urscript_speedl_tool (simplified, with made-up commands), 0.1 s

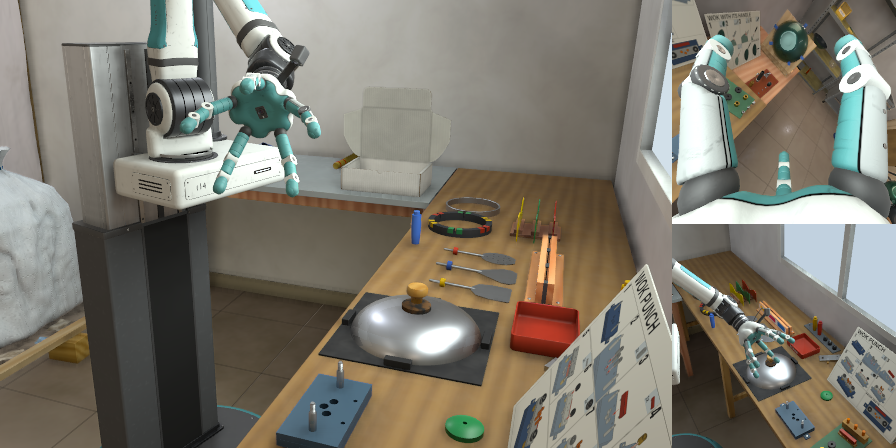R -114 157 846, -4 39 -92, -95 26 16, 158, tips 0 -90 147, 85 -28 147, 53 73 147, -53 73 147, -85 -28 147. Base. Camera 578, 0 31 95, 100 -1 0

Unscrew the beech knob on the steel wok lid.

speedl(in_tool([-0.008, -0.016, 0.027, -0.01, -0.02, -0.02]), a=5)
rq_move(0)
set_thumb([0.000, 0.000, 0.000])
set_index([0.000, 0.000, 0.000])
set_middle([0.000, 0.000, 0.000])
set_ring([0.000, 0.000, 0.000])
set_little([0.000, 0.000, 0.000])
set_base([0.154, -0.051, 0.01])
